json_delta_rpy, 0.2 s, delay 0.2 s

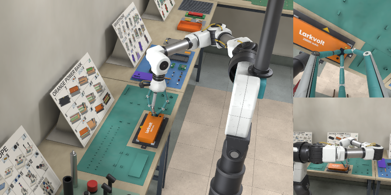R 408 -279 44, 1 0 -100, -3 -100 0, 12, tips 0 -12 198, 12 7 198, -10 5 198. Base. Camera 65 1356 1227, 20 -81 -55, -96 -27 6

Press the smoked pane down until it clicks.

{"arm": {"position": {"x": -0.7, "y": -5.3, "z": 32.5}, "rotation": {"roll": -0.1, "pitch": 0.1, "yaw": -1.7}, "grip": 0.39, "thumb": {"thumb_x": 0.0, "thumb_y": -7.8, "thumb_z": -1.5}, "index": {"index_x": 3.3, "index_y": 1.6, "index_z": -1.7}, "middle": {"middle_x": -7.8, "middle_y": 4.5, "middle_z": -1.5}}}
